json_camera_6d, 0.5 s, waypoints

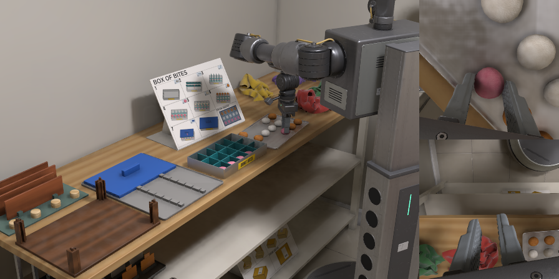R 683 -349 2441, 0 91 41, -42 37 -83, 20. L 319 -48 2475, 1 92 40, -13 -40 91, 34. Camera 991, -1 -91 -41
{"right": {"position": [0.683, -0.349, 2.441], "rotation": [0.907, 0.172, -0.385, -0.422, 0.371, -0.827], "gripper": 0.020}, "left": {"position": [0.319, -0.048, 2.475], "rotation": [-0.992, 0.058, -0.115, -0.128, -0.399, 0.908], "gripper": 0.034}}

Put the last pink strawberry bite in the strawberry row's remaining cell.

{"right": {"position": [0.683, -0.349, 2.441], "rotation": [0.907, 0.172, -0.385, -0.422, 0.371, -0.827], "gripper": 0.020}, "left": {"position": [0.313, -0.077, 2.452], "rotation": [-0.993, 0.053, -0.109, -0.121, -0.398, 0.909], "gripper": 0.031}}
